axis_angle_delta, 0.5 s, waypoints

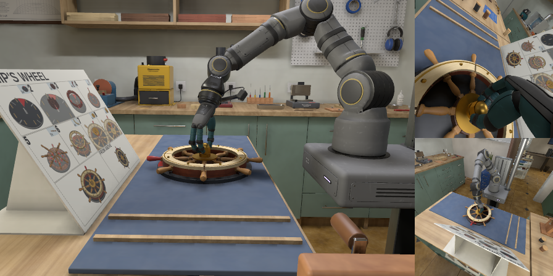R 465 5 68, -9 -12 -99, 58 80 -15, 23, tips 13 21 104, 18 57 105, 3 57 105. Base. Camera 450 808 268, 1 -98 -21, -100 -2 1

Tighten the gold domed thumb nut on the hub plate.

position: 0.1 -0.1 0.0; rotation: 0.00 -0.01 -1.00 62.0; gripper: 0.8; thumb: 0.1 1.4 -0.4; index: -0.1 -0.9 -0.3; middle: 0.1 -0.5 -0.2
base: 0.0 0.0 0.0
